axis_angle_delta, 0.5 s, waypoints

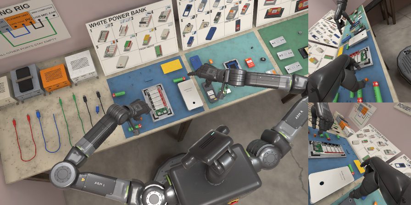R 484 -160 101, 20 17 -97, 74 62 26, 60, tips 15 -4 125, 15 98 126, 6 44 74, -10 40 66, -21 39 60. L 419 149 54, 0 0 -100, -31 95 0, 20, tips 15 -22 124, 15 -71 125, 6 -44 74, -10 -40 66, -21 -39 59. Base. Camera 55 209 1279, 32 -10 -94, -34 -94 -1

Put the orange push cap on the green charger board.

right position: 0.0 0.0 0.0; rotation: -0.76 -0.64 -0.04 0.1; gripper: 6.0; thumb: -0.1 -0.1 -0.1; index: 0.0 0.0 -0.1; middle: 0.0 0.0 0.0; ring: 0.0 0.0 0.0; little: 0.0 0.0 0.1
left position: 0.1 1.1 -1.2; rotation: 0.05 0.00 1.00 2.0; gripper: 2.1; thumb: 0.0 0.1 0.1; index: -0.1 -0.2 0.0; middle: 0.0 0.1 0.0; ring: 0.0 -0.1 0.0; little: 0.0 0.0 0.0
base: 0.0 0.0 0.0
